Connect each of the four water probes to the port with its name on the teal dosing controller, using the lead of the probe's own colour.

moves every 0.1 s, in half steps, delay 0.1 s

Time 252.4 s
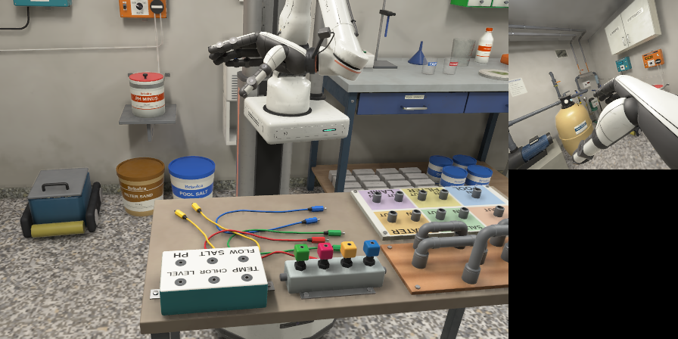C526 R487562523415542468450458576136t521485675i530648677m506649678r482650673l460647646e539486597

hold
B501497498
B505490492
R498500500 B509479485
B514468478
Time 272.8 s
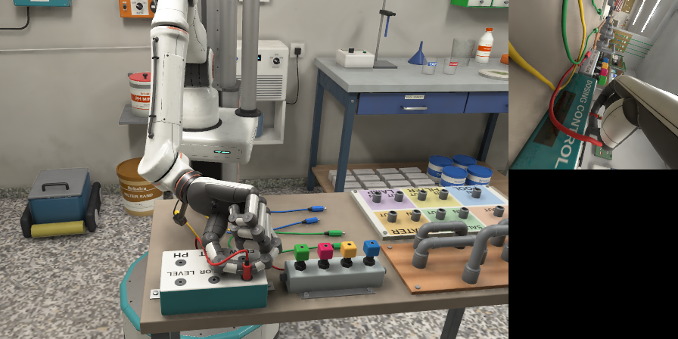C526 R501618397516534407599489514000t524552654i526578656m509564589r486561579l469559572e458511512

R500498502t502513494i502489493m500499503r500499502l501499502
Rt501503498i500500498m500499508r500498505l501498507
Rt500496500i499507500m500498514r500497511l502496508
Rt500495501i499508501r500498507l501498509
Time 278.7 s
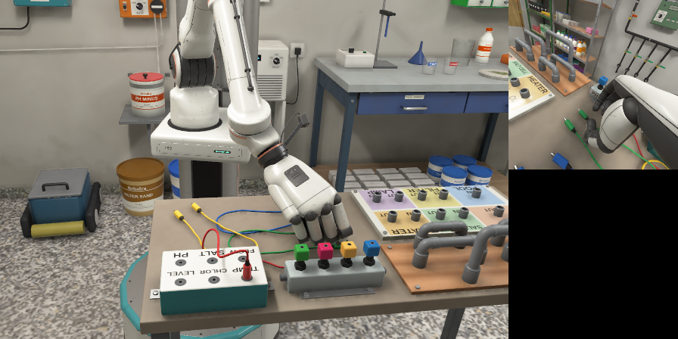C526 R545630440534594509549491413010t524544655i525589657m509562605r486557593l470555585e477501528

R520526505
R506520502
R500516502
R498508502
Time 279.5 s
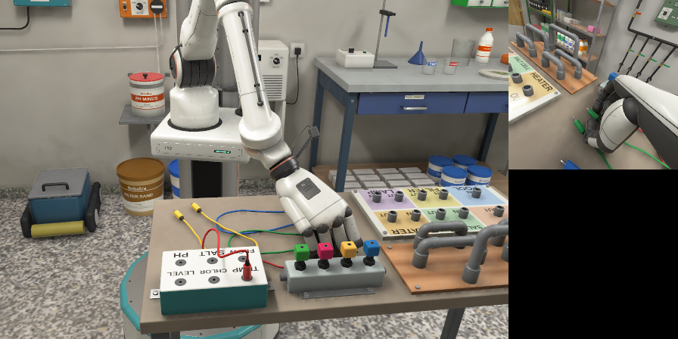C526 R549636441534594509549491413010t525544654i525589657m509562605r486557593l470555585e480503525

Ri501495500
Ri500494500
Rt499502500i500495500
Rt499503500i500494500
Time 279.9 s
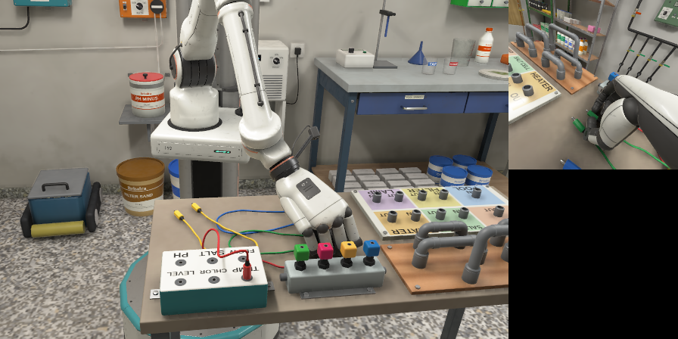C526 R549636441534594509549491413002t525549655i526582657m509562605r486557593l470555585e480503525

Rt499501499i500496498
Rt499503498i501495497m500500498r500500498l500500498
Rt500504498i501495497m500500497r500500497l500501497
R490502499m500500496
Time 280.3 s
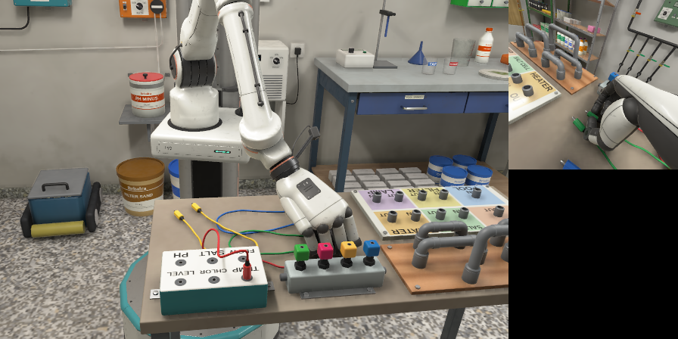C526 R549636441534594509549491413000t525550654i526580657m509562604r486557592l469555584e480503525

R484502495r500500498l501500498
R480500493
R480500493
R486500495
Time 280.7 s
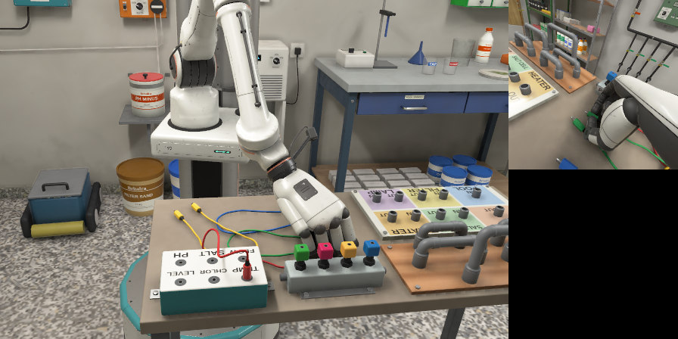C526 R547636439534594509549490413000t525550654i526579656m509562601r486557589l470556581e479504525

hold
hold
hold
hold
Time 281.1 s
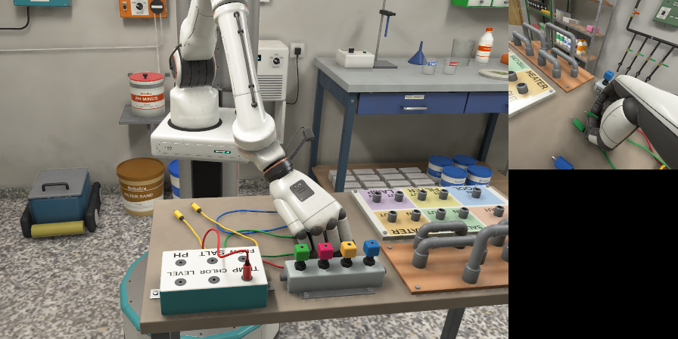C526 R546636439534594509549490413000t525550654i526579656m509562601r486557589l470556581e478504524

hold
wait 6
R498498502
R496480502
R494460502498500500500
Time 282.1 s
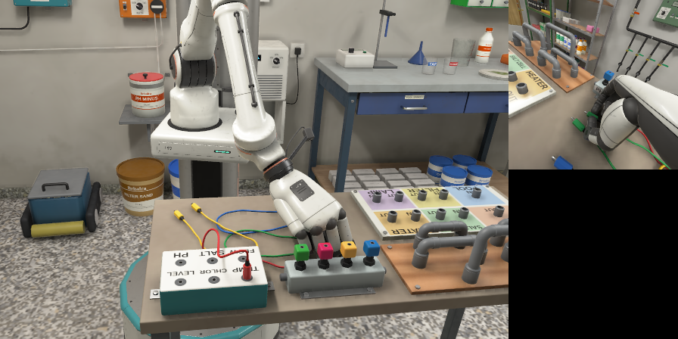C526 R546635439534594509549491413000t525551654i526578656m509562601r486557589l470556581e478503525

R488442497492498505500i501496499m500500499r499501499
R482438495483494511500t500504499l500501499
R478452493477488517500t500505498i501495498m500500498
R476472495475486518500t500506498i500494497r500501499l500501498
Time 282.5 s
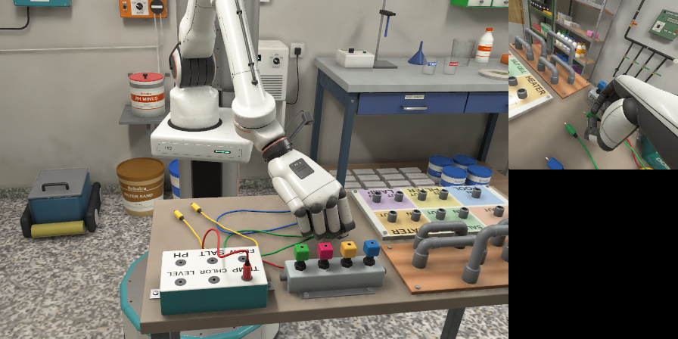C526 R542623437527596499553485417000t525551654i527578657m509562600r486558589l470557580e475497533

R474482492473486520500t501507498i501493497r500500498
R472482492471486520500t501508497m500500499r500500498
R469482490471488520500i502492496m500500498l501500498
R467482490471488520500t501509496i502491495m500501496r500501497l501500497
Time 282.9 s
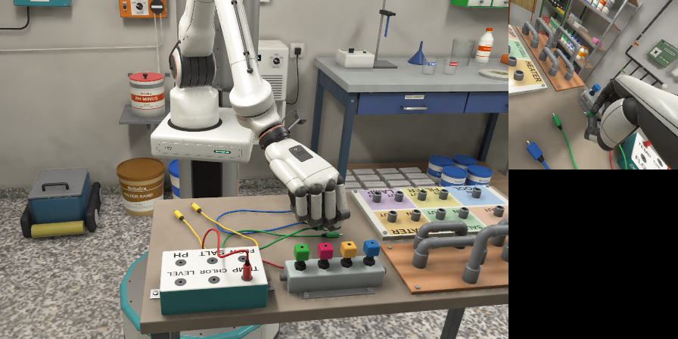C526 R535620434513597481564477427000t525551655i527578657m509562598r486558587l469557578e474494537

R465482490471486520500i501491495m500500496r500501496l501501497
R465482488471486520500m500500496r500501496l500501497
R465482488471486522500m500500496r500501497l500501497
R465482488471486522500r500501497
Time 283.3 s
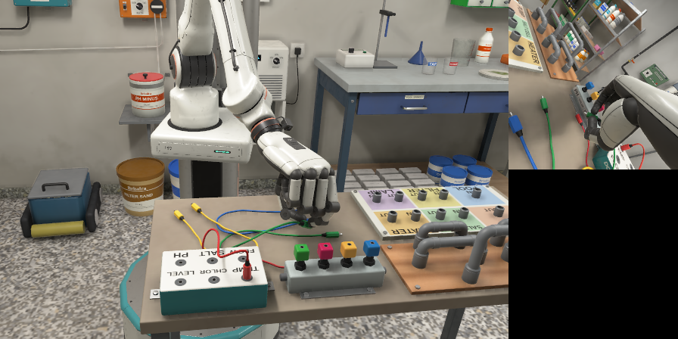C526 R528616430502592461575473439000t525551655i526578657m509562592r486559582l469558574e472492541

R461480488471486522500t501511495i502490494m500501497r499502498l500501498
R461480488471488520500t501509496i502491495r499502498
R459480487471488520500
R459478485471488520500t501510496m500501499
